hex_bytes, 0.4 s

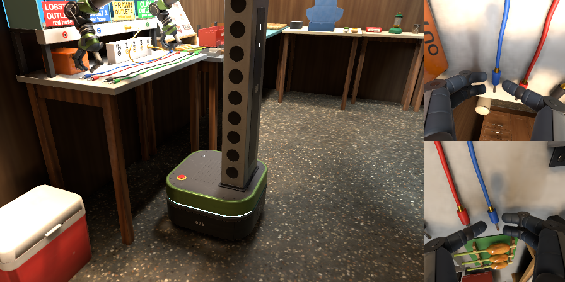R -245 281 1938, -2 97 23, -93 -10 36, 23, tips 0 -21 129, 12 20 130, -12 20 130. L -513 283 1295, -17 97 -15, 92 10 -38, 23, tips 0 20 130, 12 -19 130, -12 -20 130. Base. Camera 1108, 0 42 91, 100 -1 0

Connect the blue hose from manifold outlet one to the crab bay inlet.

85C80D8B779C82569AD1080080080080080080080080080083081E8BF7EF7F67C4D11800800800800800800800800800800800800
